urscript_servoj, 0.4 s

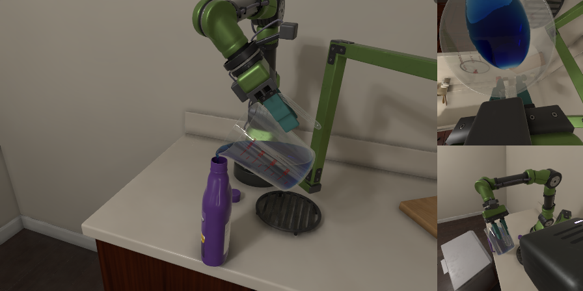R joints -39 10 1 86 -1 118 33, 180 332 346, -55 36 -76, -54 -84 0, 26. Camera 534 758 552, -40 -80 -44, -90 43 4
servoj([-0.6842, 0.1767, 0.0205, 1.5017, -0.0157, 2.0632, 0.5833])
rq_move(184)

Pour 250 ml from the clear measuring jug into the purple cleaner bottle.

servoj([-0.6718, 0.1779, 0.0182, 1.4980, -0.0064, 2.0828, 0.5616])
rq_move(253)
